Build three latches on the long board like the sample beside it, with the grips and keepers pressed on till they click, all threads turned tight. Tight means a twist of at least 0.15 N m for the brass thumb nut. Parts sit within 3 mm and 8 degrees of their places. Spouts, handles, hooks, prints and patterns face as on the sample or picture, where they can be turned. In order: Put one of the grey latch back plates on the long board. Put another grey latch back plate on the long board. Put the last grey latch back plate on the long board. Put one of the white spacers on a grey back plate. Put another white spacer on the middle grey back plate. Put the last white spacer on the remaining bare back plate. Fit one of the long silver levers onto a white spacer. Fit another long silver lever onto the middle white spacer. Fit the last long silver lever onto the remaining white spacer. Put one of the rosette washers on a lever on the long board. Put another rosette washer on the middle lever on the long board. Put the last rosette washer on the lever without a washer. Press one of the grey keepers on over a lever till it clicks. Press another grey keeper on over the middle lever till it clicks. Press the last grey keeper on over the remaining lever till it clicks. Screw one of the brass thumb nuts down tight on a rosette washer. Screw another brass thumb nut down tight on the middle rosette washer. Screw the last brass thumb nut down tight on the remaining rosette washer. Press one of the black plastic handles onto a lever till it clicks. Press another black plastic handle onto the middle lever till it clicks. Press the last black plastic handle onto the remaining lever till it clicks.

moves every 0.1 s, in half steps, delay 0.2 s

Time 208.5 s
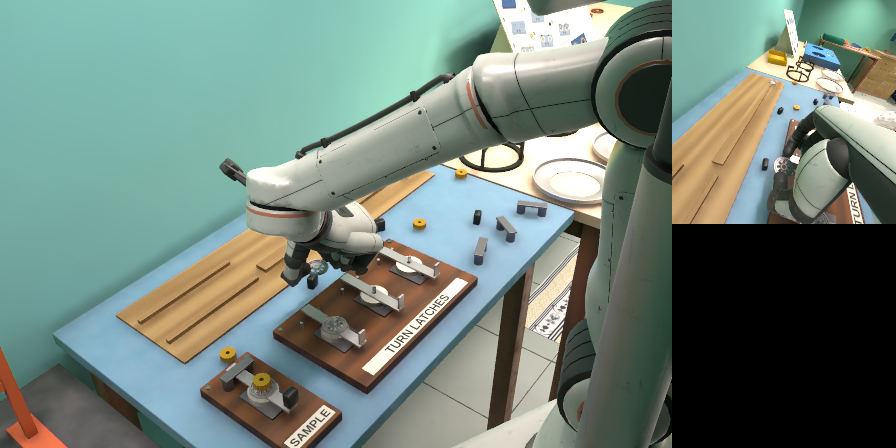C535 R490668457476594523571500571016t525539655i525590656m509564588r486561580l469560572e570559382

R566512485
R543514490
R522514497
R508508500
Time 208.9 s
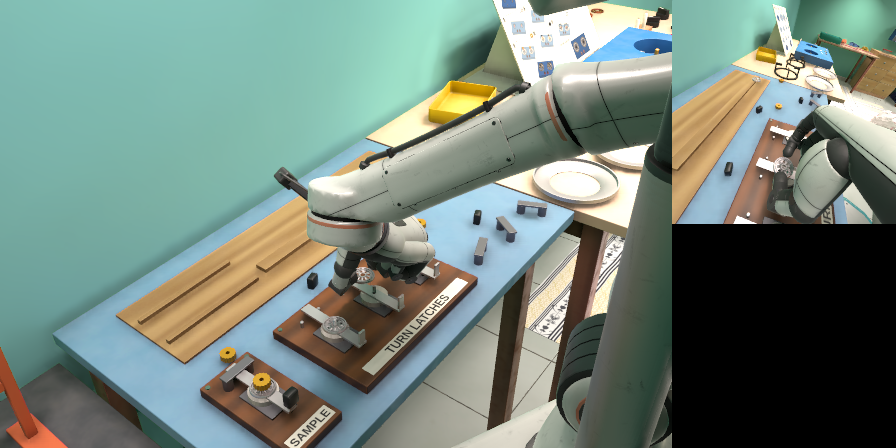C535 R507670454476594523571500571016t525539655i525590656m509564588r486561580l469560572e585559376

R502502500
hold
hold
hold
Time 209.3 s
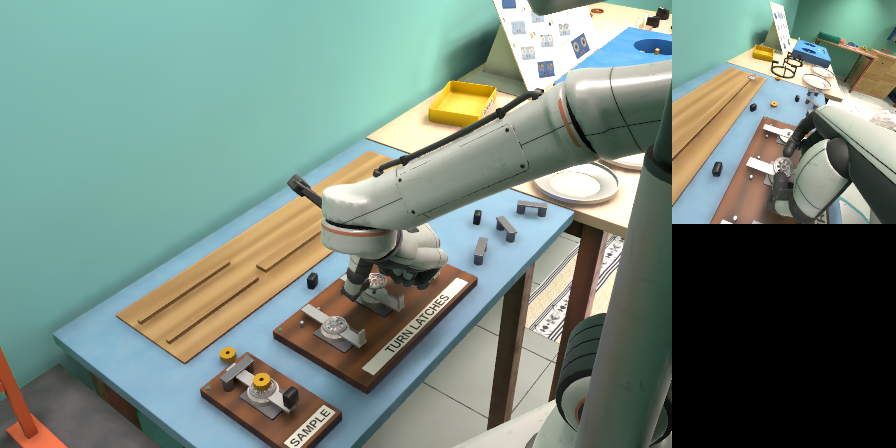C535 R510672453477594523571500570016t525539655i525590656m509564588r486561580l469560572e586560375

R500502500
R498506500
hold
R500502500
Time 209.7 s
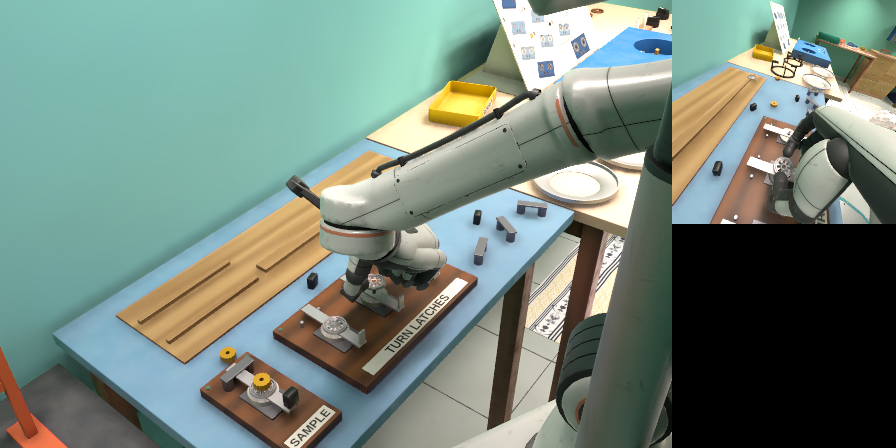C535 R510672453477594523571500570016t525539655i525590656m509564588r486561580l469560572e585559375

R502502500
R502504500
R502504500
R502504500
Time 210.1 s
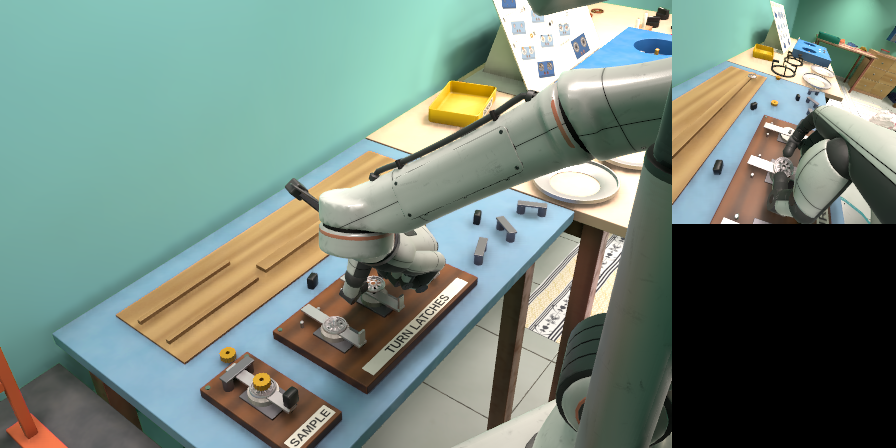C535 R510673453477595523571500570016t525539655i525590656m509564588r486561580l469560572e585559376

R500504500
R500504502
R500504502
R500506500
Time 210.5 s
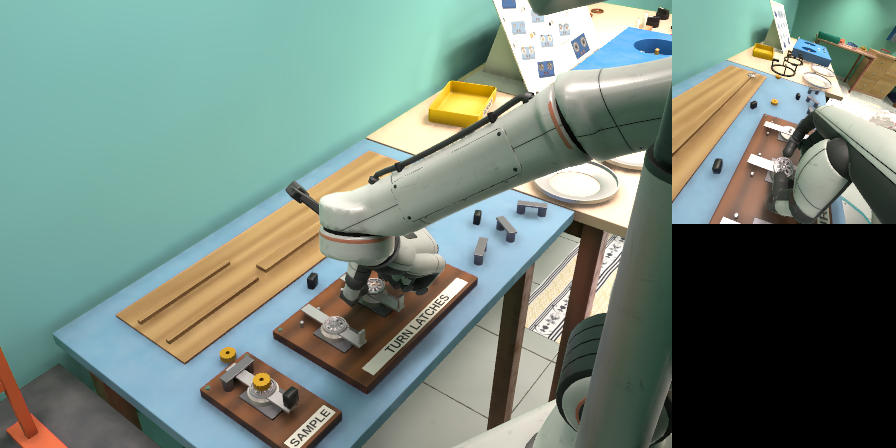C535 R510674453477595523571500570016t525539655i525590657m509564588r486561580l469560572e584559376

R500508500
R500508500
R500508500
R500508500
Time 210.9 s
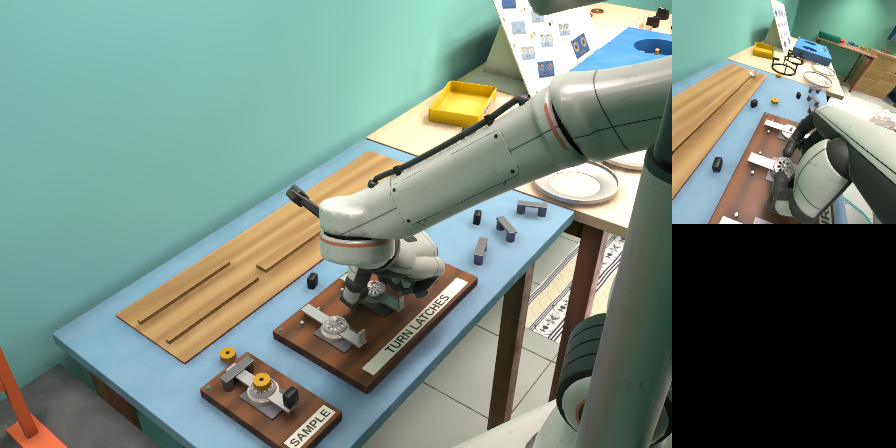C535 R510676453477595523571500570016t524539655i525590657m509564588r486561580l469560572e583559376

R502498500
hold
hold
R500500502
